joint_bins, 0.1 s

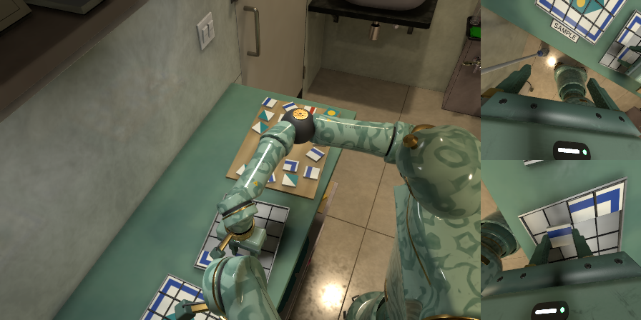R joints 112 9 -92 83 -118 110 -38, 532 6 903, -1 -1 -100, 97 -24 -1, 43. L joints 152 48 -111 102 164 -122 94, 477 251 1087, 1 0 -100, 1 -100 0, 110. Torso joints 198. Base. Camera 390 454 1801, 17 -64 -75, -98 -18 -8

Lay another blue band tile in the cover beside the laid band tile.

128 123 127 122 128 127 123 91 128 128 128 128 128 128 128 255 128 128 128 128
